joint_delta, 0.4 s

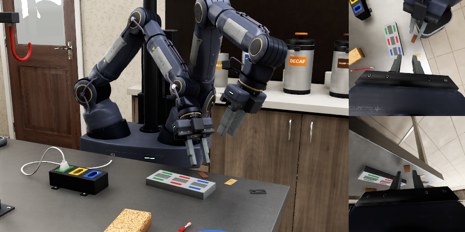R joints -82 62 -30 89 2 21 28, 379 275 36, 46 31 -83, -56 83 -1, 29. L joints -12 28 -52 77 22 89 16, 449 356 152, -6 -40 -91, -81 56 -19, 29. Torso joints 458. Camera 1423 460 434, -94 -23 -24, -24 97 1

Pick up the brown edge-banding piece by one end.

R502508502500502490502501 L504514509488495509488500
